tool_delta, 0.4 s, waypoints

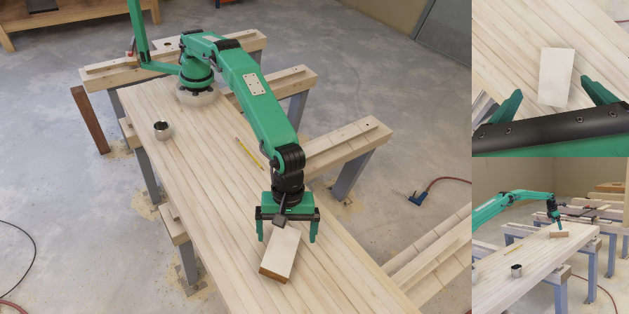R 145 620 304, 11 96 -27, -99 14 8, 110. Camera 1333, 3 75 66, 100 -4 0

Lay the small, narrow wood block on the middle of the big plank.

R498513559500501501500
